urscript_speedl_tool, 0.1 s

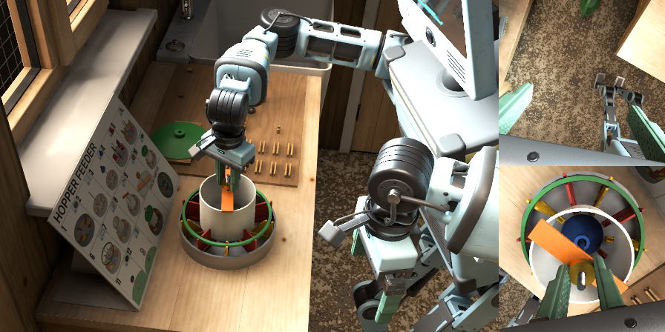R -17 911 957, 0 100 -1, -81 1 58, 27. L 201 685 521, 0 100 0, -15 0 99, 110. Base. Camera 1082, 2 67 74, 100 -4 0

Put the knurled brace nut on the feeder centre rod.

speedl(in_tool([-0.001, 0.000, 0.018, 0.00, 0.00, 0.00]), a=5) # right
rq_move(254) # right
speedl(in_tool([0.000, 0.000, 0.000, 0.00, 0.00, 0.00]), a=5) # left
rq_move(0) # left
set_base([0.000, 0.000, 0.00])
